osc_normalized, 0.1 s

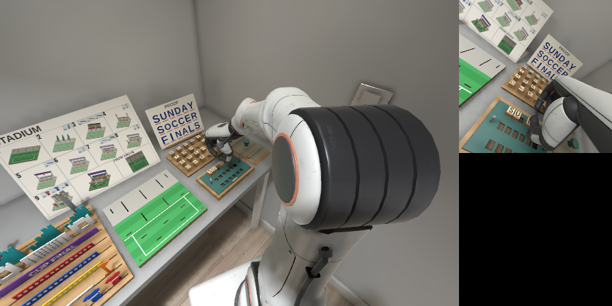R 552 -51 59, 0 0 -100, 93 36 0, 5, tips 24 48 155, 26 86 157, 9 62 103, -14 57 89, -31 56 80. Camera 16 124 637, 66 -27 -70, -38 -92 0

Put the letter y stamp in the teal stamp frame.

[0.087, 0.116, 0.017, 0.000, -0.004, 0.006, 0.93, 0.000, 0.000, 0.000, -0.006, 0.003, 0.001, 0.000, 0.000, 0.000, 0.000, 0.000, 0.000, 0.000, 0.000, 0.000]
